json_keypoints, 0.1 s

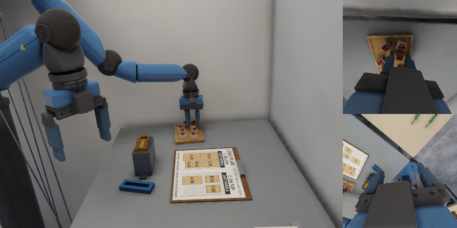R 650 2 294, 0 0 -100, 0 -100 0, 94. L 373 641 36, 0 0 -100, 84 55 0, 30. Base. Camera 1179 -246 557, -68 64 -36, 71 70 -9
{"right": {"points": [650.3, 1.6, 413.6, 650.2, 58.6, 293.6, 650.2, -55.4, 293.6]}, "left": {"points": [372.4, 640.5, 156.2, 393.6, 654.5, 36.3, 351.7, 626.9, 36.2]}, "base": [0.0, 0.0, 0.000]}

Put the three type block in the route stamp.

{"right": {"points": [650.3, 1.4, 413.5, 650.3, 58.4, 293.5, 650.3, -55.6, 293.5]}, "left": {"points": [372.6, 640.5, 149.8, 387.6, 650.5, 29.9, 358.1, 631.1, 29.8]}, "base": [0.0, -0.1, 0.000]}
